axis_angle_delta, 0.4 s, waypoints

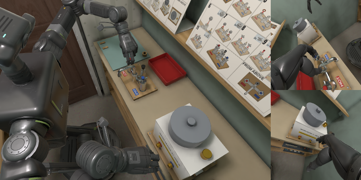R 362 -293 237, 0 0 -100, 100 0 0, 96, tips 15 -12 123, 21 106 124, 4 106 125, -13 107 122, -28 104 102. L 397 219 227, 1 0 -100, -29 96 0, 48, tips 15 -15 124, 24 -78 125, 6 -78 125, -10 -40 64, -22 -39 57. Base. Camera 347 -406 834, 8 56 -82, 99 -17 -2

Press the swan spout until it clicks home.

right position: 0.0 0.0 0.0; thumb: 0.0 0.0 0.0
left position: -2.9 -0.9 3.5; rotation: 0.04 0.98 -0.20 0.3; gripper: 5.0; thumb: 0.0 0.1 0.0; index: 0.0 -0.1 0.0; middle: 0.0 -0.1 0.0; ring: 0.0 -0.1 0.2; little: 0.0 0.0 0.2
base: 0.0 0.0 0.0
